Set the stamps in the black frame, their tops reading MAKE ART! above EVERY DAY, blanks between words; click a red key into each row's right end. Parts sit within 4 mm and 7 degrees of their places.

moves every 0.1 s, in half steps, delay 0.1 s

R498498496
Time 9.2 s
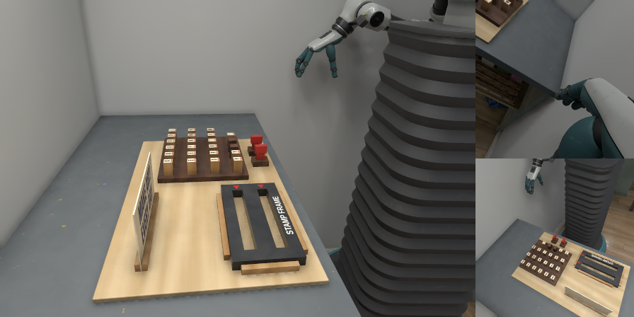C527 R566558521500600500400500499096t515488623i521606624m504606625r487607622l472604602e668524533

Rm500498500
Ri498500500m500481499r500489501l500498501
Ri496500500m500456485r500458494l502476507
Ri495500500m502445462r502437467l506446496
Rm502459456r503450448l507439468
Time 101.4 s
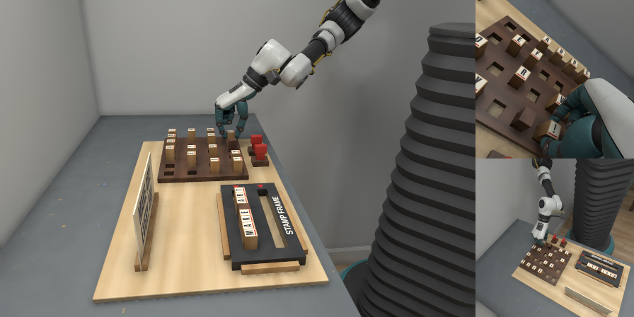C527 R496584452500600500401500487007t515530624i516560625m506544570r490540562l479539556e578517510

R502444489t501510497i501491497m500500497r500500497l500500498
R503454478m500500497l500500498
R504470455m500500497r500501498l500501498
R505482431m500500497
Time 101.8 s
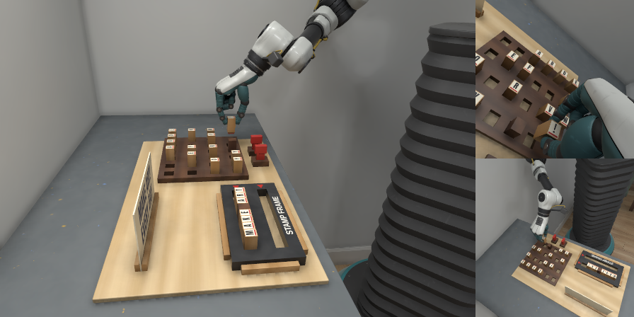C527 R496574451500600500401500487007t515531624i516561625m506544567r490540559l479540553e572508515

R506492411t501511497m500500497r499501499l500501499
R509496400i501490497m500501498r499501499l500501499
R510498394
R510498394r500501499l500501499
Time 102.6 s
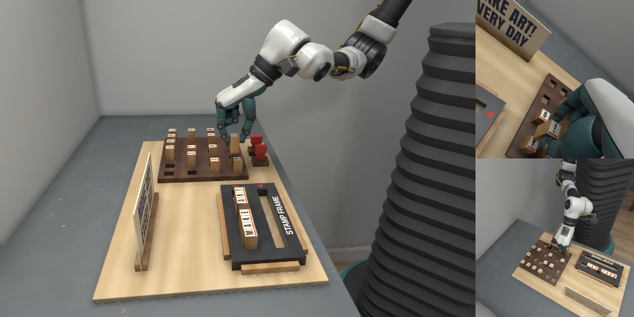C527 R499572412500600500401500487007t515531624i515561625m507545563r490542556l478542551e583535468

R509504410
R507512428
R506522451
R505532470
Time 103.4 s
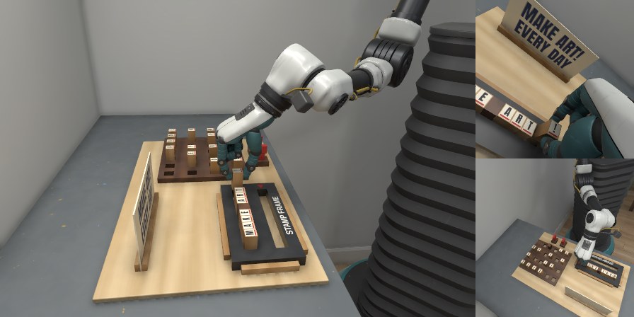C527 R501580388500600500401500487007t515531624i515561625m507545563r490542556l478542551e587534443

hold
hold
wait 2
R503496502
R502496504
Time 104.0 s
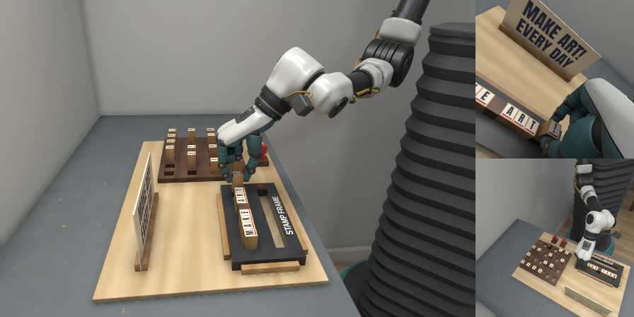C527 R501581388500600500401500487007t515531624i515561625m507545563r490542556l478542551e587534443

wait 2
R503496499
hold
R504498498500502500500
R505500496500504500500
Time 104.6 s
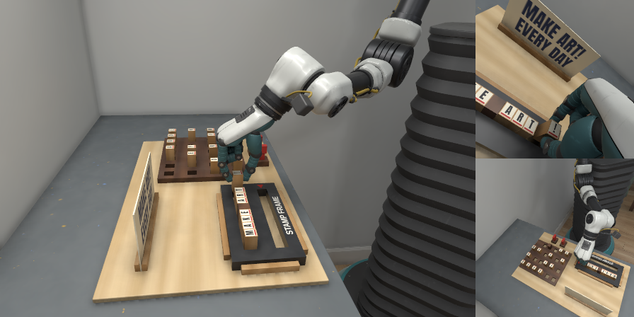C527 R501581388500600500401500487007t515531624i515561625m507545563r490542556l478542551e587535444

R505506496
R504514498
R503520499
R503518499
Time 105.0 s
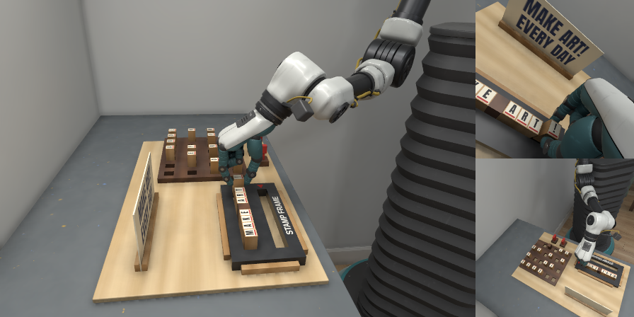C527 R501584388500600500401500489007t515531624i515561625m507545563r490542556l478542551e587534443

R503512499
R502506497
R503502495
R503500495
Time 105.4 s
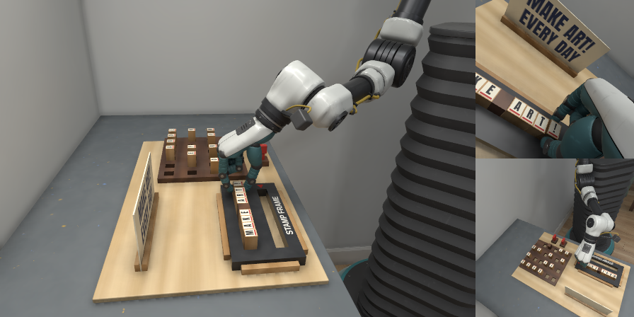C527 R501587387500600500401500489007t515531624i515561625m507545563r490542556l478542551e587534442

hold
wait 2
Rt501505499i501495499
Rt499500500i500499500
Rt500498500i500502500
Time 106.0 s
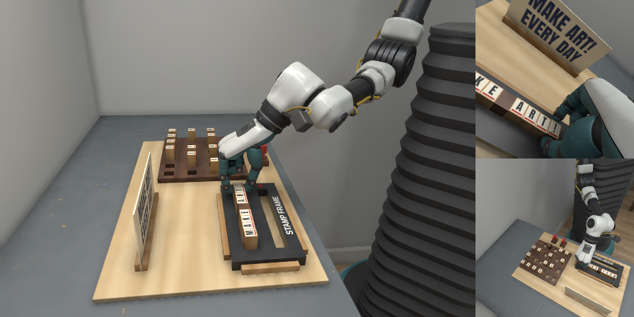C527 R501587387500600500401500489008t515530624i515561625m507545563r490542556l478542551e587534442

Rt500496500i500504500
Rt501495500i500506500m500500502r500499502l500499501
Rt500496500m500498506r500497503l500500503
Rt500498500m500499504r500499506l500499503
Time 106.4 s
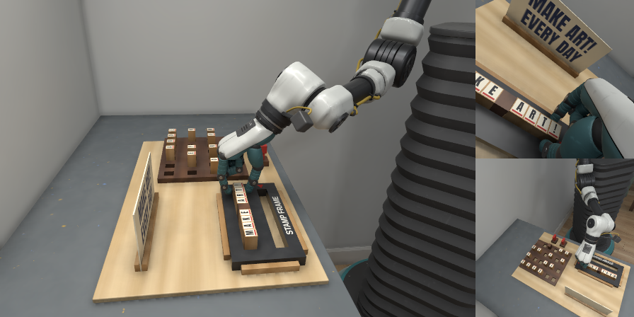C527 R501587387500600500401500489015t515526624i515567626m507545564r490541557l478541551e587534442

Rm500500506r500499504l501498506
R503490499i500501500r500500503
R503478499m500501504r500500502l500500503
R502468501m500500502r500500502l500500502
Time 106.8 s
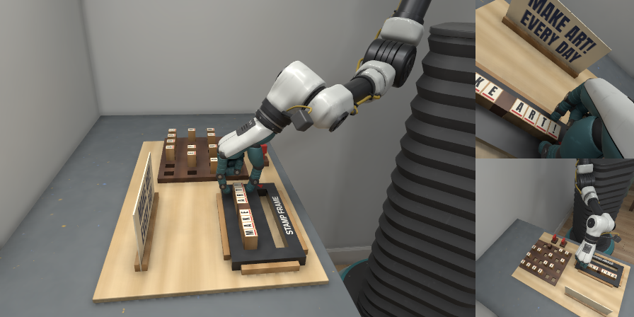C527 R501586387500600500401500489017t515525624i515569626m507544570r490540562l479539557e587534442

R498460506m500500502r500500502
R490462515r500500502
R478472529m500500502r500500502
R466484547
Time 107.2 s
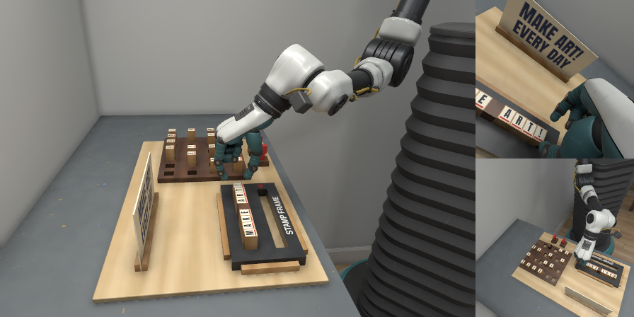C527 R500579389500600500401500489017t515524624i515569626m507544573r490540565l478539559e586534443

R454492563m500499501
R444496573
R440496576500498500500
R443496575
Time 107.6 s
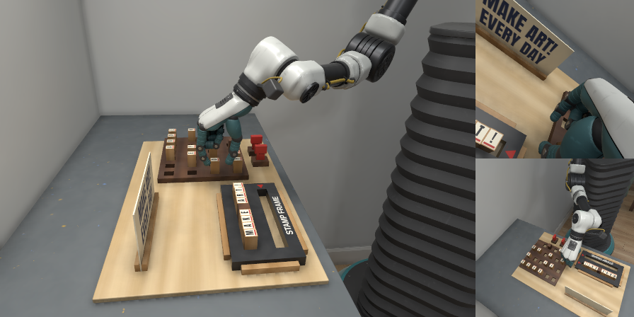C527 R489578402500600500401500489017t515524624i515569626m507544574r490540566l478539559e579533452

R443496575
R448496568
R457498558
R471500541
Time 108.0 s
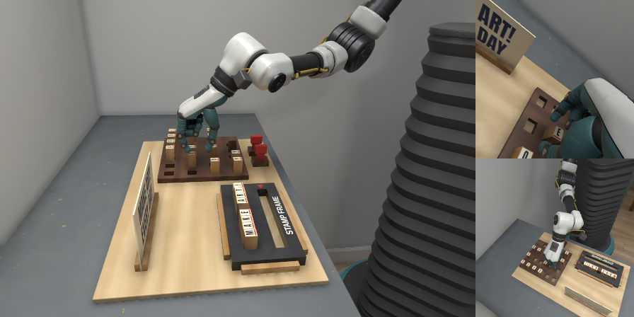C527 R477578417501600500401501488016t515524624i515569626m507543574r490540566l478539559e570529463

R485504523
R493504510
hold
hold
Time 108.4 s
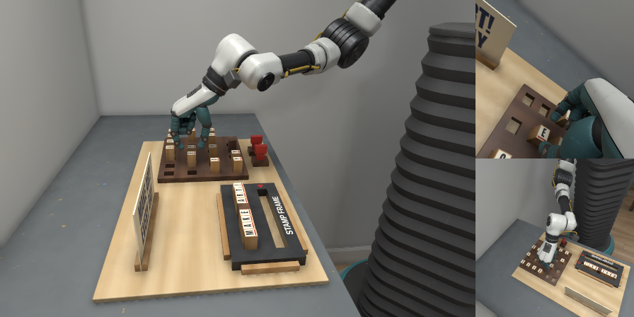C527 R474580422501600500401501488016t515525624i515569626m507543574r490540566l478539559e567527467

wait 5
R504504498
R504512498
R503522499
R502526501
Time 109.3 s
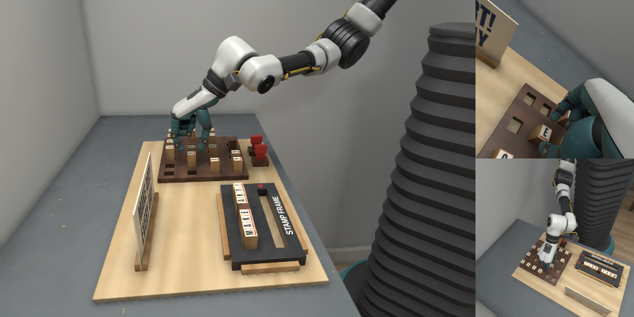C527 R474581421500600500401500488016t515525624i515569626m507543574r490540566l478539559e568527466

R503522499
R503514499
hold
hold
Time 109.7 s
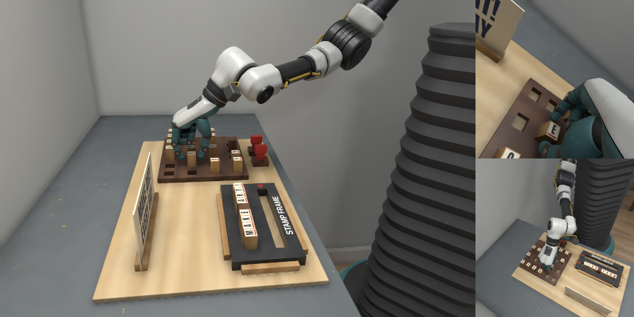C527 R474586422500600500401501488016t515524624i515569626m507543574r490540566l478539559e568528464

hold
Rt500505500i500494500
hold
Ri500494500
R503498499t500504500
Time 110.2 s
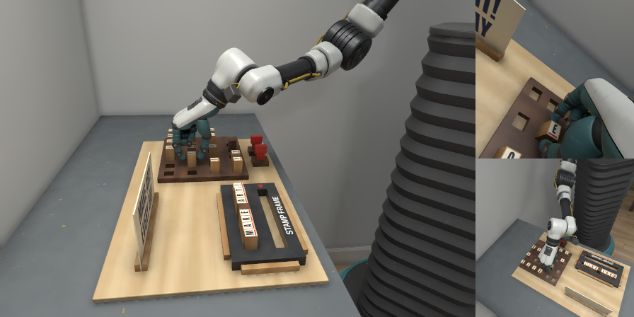C527 R474587422500600500401500488011t515528624i515565626m507543574r490540566l478539559e568528464

Ri500495499
Rt501507498i501491497m500500498r500501498l501500499
Rt501510497i502488496m500500497r500500497l501500497
Ri502490497m500500497r500500497
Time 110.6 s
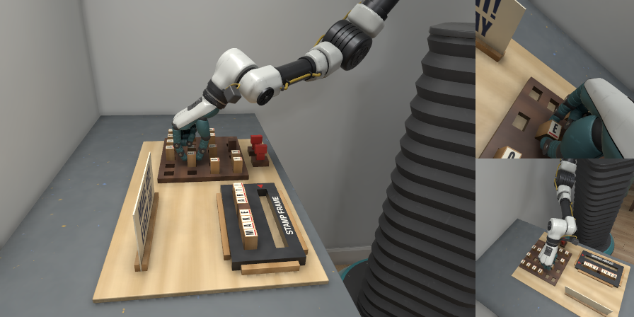C527 R474587422500600500401500488007t515530624i515562625m507543573r490540565l478539559e568528464

R502488501t501510497m500500497r500500497
R502476501t501510497m500500497r500500497l500500498
R503460499m500500497l501501498
R503446499i501490497m500500497r500500497l500501498
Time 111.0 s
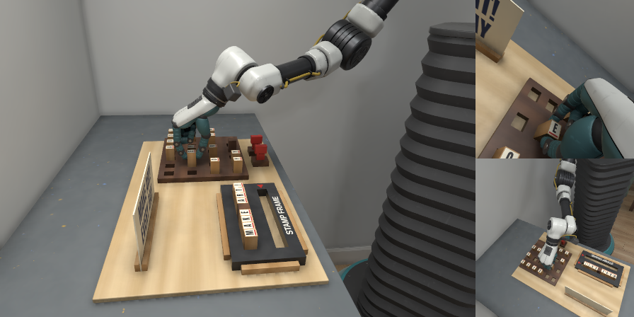C527 R474585422500600500401500488006t515531624i516561625m507544569r490540561l479540556e568528465

R506442494
R510448488500498500500m500500497r500501497l500500498
R522462471
R533474450m500500497l500501498
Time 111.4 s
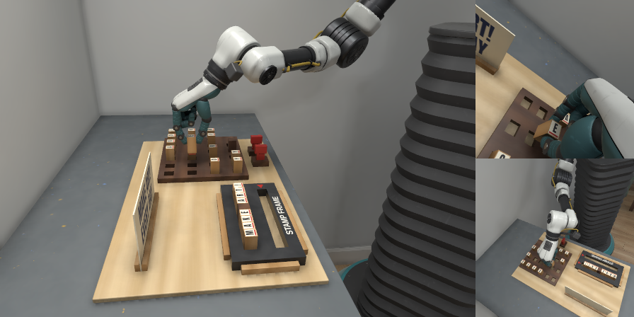C527 R475575420500600500401500488006t515531624i516561625m507544566r490540558l479541553e567527467

R546486430
R558492416m500501498r500501499
R563496408
R565498406
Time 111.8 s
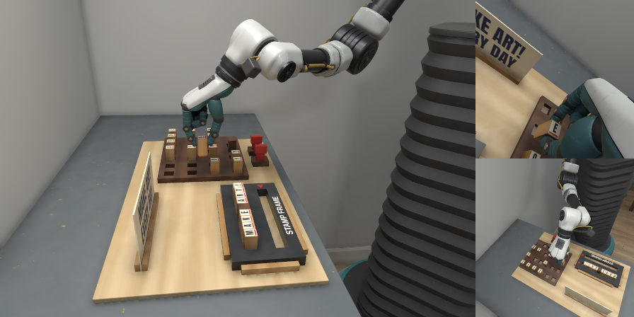C527 R483572407500600500401500487006t515531624i516561625m507544563r490541557l478541552e573530458

R563498408r499502499
R563498408
R563496408
R563496408
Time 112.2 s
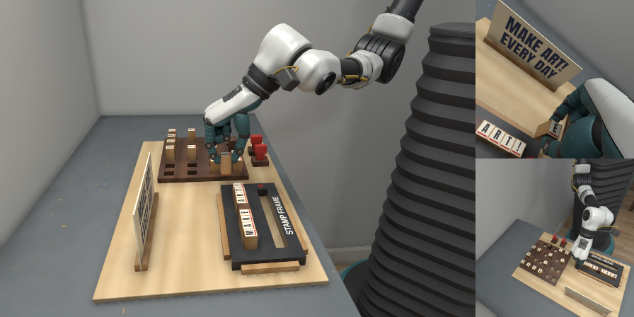C527 R496572388500600500401500487007t515531624i516561625m507545563r490543556l478542551e582532442

R565496406
R565496406
R559500414
R550508428
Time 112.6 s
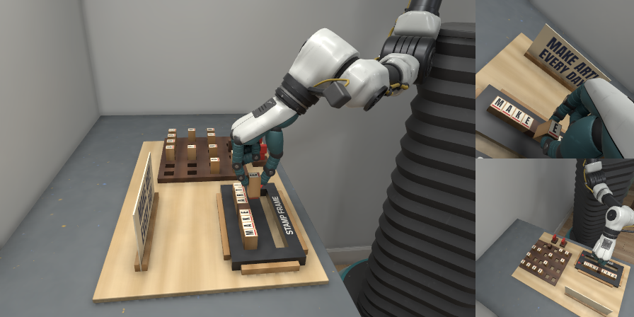C527 R509572368500600500401500488007t515531624i516561625m507545563r490543556l478542551e591530426

R538518446
R528528466
R518532481
R509530489
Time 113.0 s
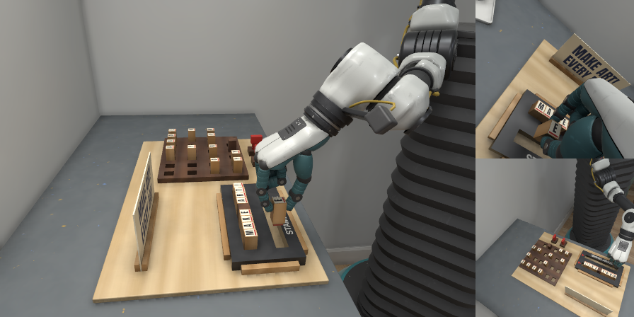C527 R517576356500600501401500487007t515531624i516561625m507545563r490543556l478542551e595526418

R506520494
hold
hold
hold
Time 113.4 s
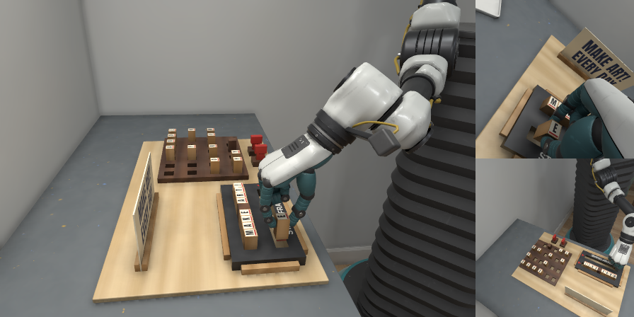C527 R518581354500600500401500487007t515531624i516561625m507545563r490543556l478542551e595526418

R504500498500502500500
R506506494
R505512496501502503500
R503518499
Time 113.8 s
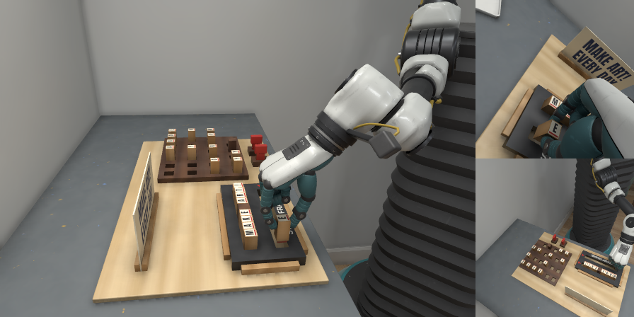C527 R519582353500600500401500488007t515531624i516561625m507545563r490543556l478542551e595525417

R502518501
R502516501
R503510499
R503504495
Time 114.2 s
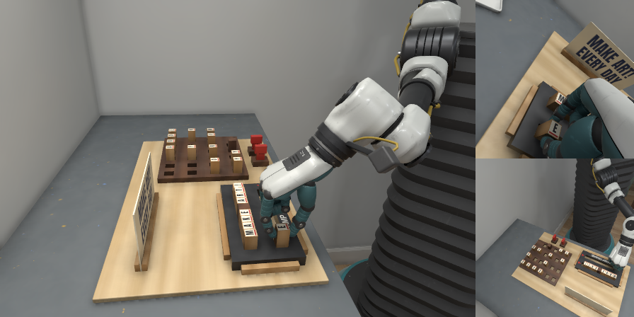C527 R519586353499600501401499489007t515531624i516561625m507545563r490543556l478542551e595525417

hold
R503498495
hold
hold
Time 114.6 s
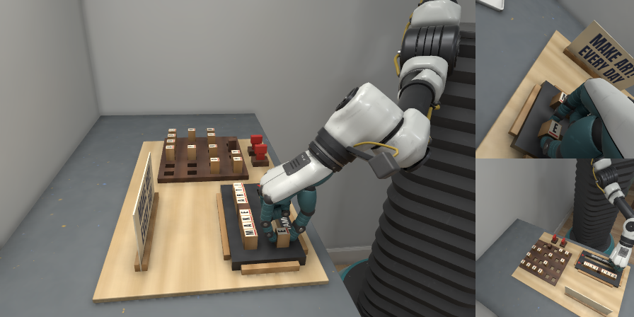C527 R519587352499600501401499489007t515531624i516561625m507545563r490543556l478542551e594524416

hold
Rt501505499i501495499
Rt500499500i500499500
Rt500498500i500502500
Rt500496500i500504500
Rt500496500i500504500
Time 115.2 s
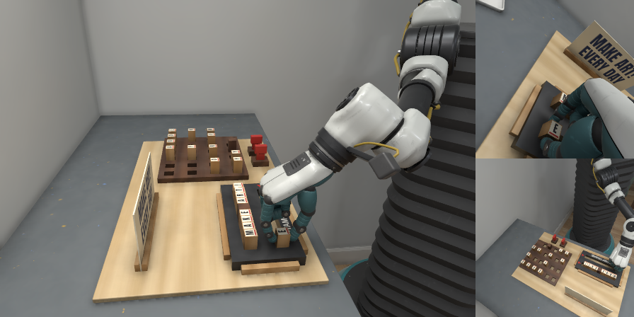C527 R519587352499600501401499489009t515529624i515562626m507545563r490543556l478542551e594524416

Rt500498500i500504500m500500501r500499501l500500501
Rt500499500i499503500m500499505r500498504
Rt501499500i500502500m500498507r500499503l501498505
R502490501m499498507r500499506l500499503
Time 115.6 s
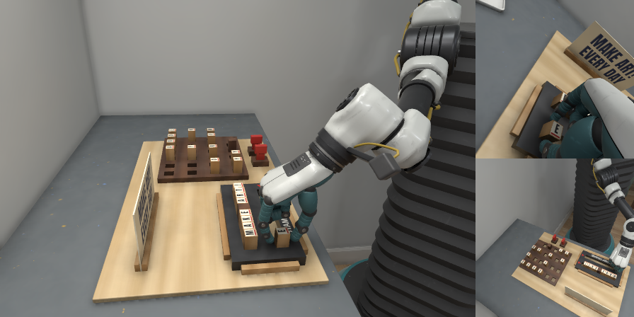C527 R519587352499600501401499489014t515526624i515567625m507544564r490542557l478542552e594524416

R502478501i500501500m499498504l500499502
R502466504m500500502r500500502l501498503
R500458507m500500502r500500502
R496462521r500500502l501500504
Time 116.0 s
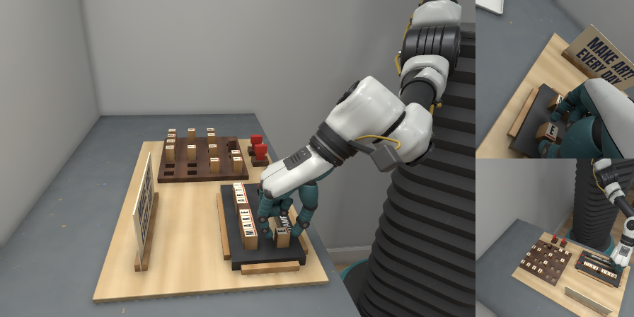C527 R519584352499600500401499489015t515525624i515569626m506542571r490541563l478539556e595525416

R489472538m500501502l500500502
R479484561r500500502
R472492582
R467496598m500501501r500499501
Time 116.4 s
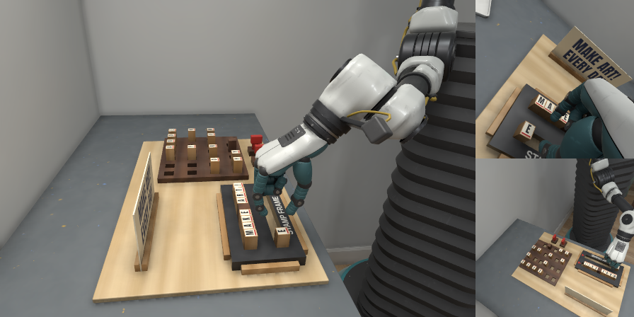C527 R516578360499600500401499489015t515525624i515569626m507543573r490541565l479539559e596528422

R465498599l500501500
R467496598
R465496599
R467496598
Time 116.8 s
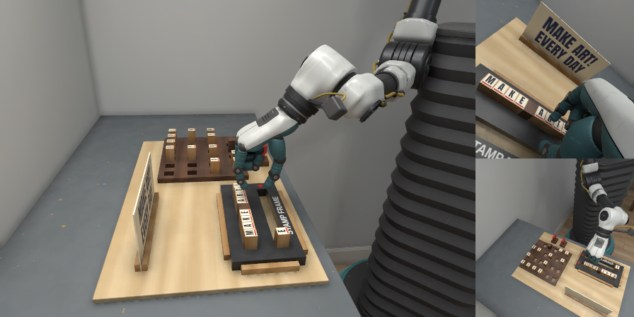C527 R509578380499600500401499489016t515525624i515569626m507543574r490540566l478539559e593535437

R467496598
R465496599
R465496599
R465498599498498499500
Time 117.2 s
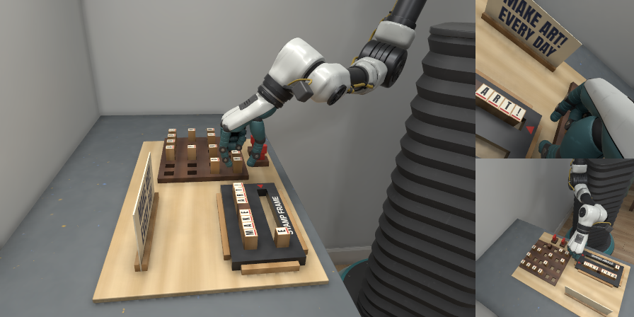C527 R501578401499600500401499489016t515525624i515569626m507543574r490540566l478539559e587537456

R467498598
R467496598500500500500
R467496598
R465496599
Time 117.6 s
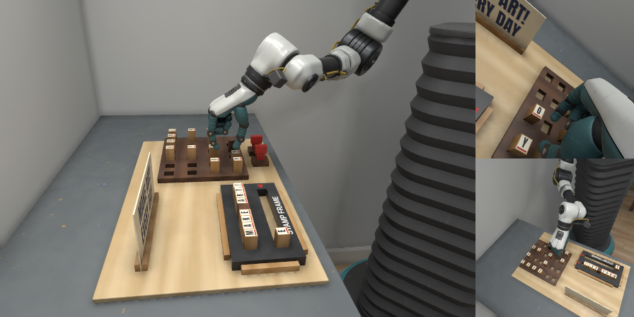C527 R494578422500600500401500488016t515525624i515569626m507543574r490540566l478539559e580533478

R465496599
R468496589
R473500573
R483502551
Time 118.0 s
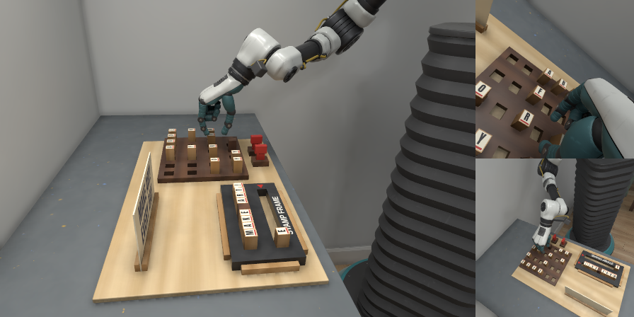C527 R486578443500600500401500488016t515525624i515569626m507543574r490540566l478539559e573522498

R489504531
R496504514
hold
hold
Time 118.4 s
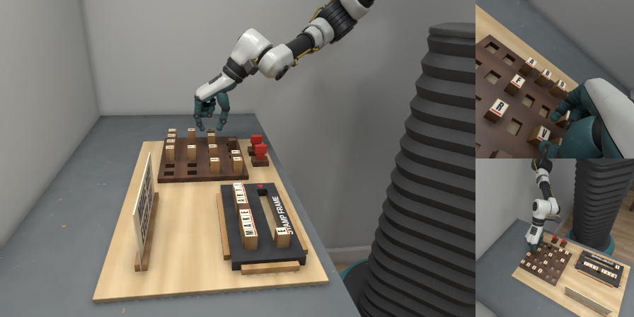C527 R483579451500600500401500488016t515525624i515569626m507543574r490540566l478539559e571517504

hold
R502504501
R502514501
R501524498
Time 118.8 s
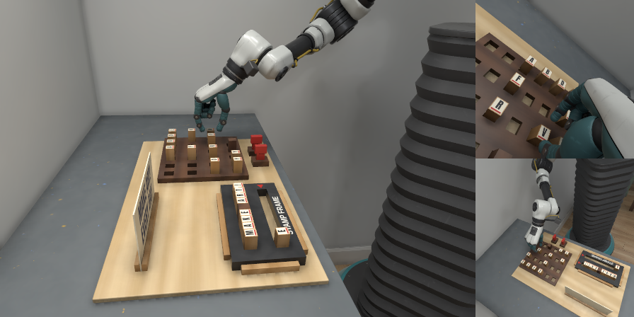C527 R483581451500600500401500488016t515525624i515569626m507543574r490540566l478539559e571517503

R502526497
R501522498
R503516499
R501506498
